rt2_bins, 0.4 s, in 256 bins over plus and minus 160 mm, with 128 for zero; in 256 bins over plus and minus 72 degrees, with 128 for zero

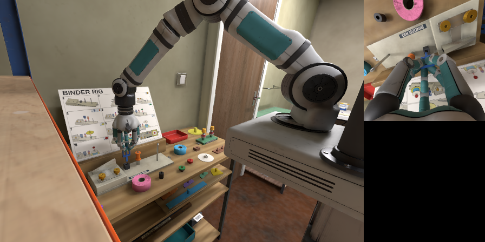R 577 279 116, -1 -1 -100, 96 26 -1, 7, tips 0 -10 146, 15 -5 146, 8 13 146, -6 8 146, -15 -5 146. Base. Camera -32 563 458, 68 -66 -31, -68 -73 7

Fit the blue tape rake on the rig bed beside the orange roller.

0 128 127 114 130 127 130 255 128 128 128 128 128 128 128 128 128 128 128 128 128 128 128 128 128 128
